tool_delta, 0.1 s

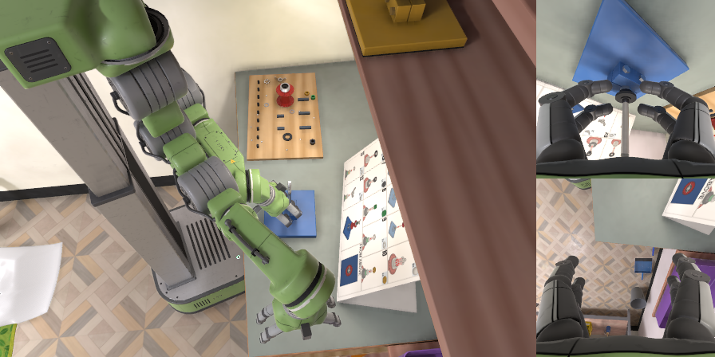R 20 799 166, 0 100 0, 98 0 20, 126, tips 18 -74 147, 18 74 147, -18 74 147, -18 -74 147. L 4 997 527, 37 90 25, -56 0 83, 33, tips 18 25 131, 18 -25 131, -18 -25 131, -18 25 131. Base. Camera 1062, -4 85 53, 100 5 0

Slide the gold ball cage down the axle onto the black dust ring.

R500500500 L501500499500500500501t500500500i500501500m500501500r500498499 B500500500
